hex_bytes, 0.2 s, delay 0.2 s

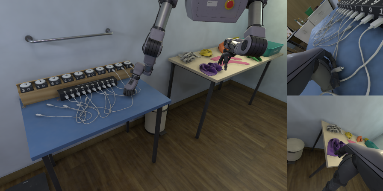R 636 490 1241, 0 100 0, 1 0 100, 96, tips 15 -12 123, 26 105 124, 5 106 125, -16 106 122, -40 102 103. L -74 696 1093, 11 99 5, 71 -11 69, 3, tips 16 -34 108, 22 -59 109, 5 -43 74, -11 -40 66, -27 -38 59. Base. Camera 695, 2 54 84, 100 -4 0

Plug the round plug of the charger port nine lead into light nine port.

800800800800800800000800800800800800800800800800800800800800800800800800800800800800FFF8057AB7D07F88297CF8008007EC800800800800800800800800800
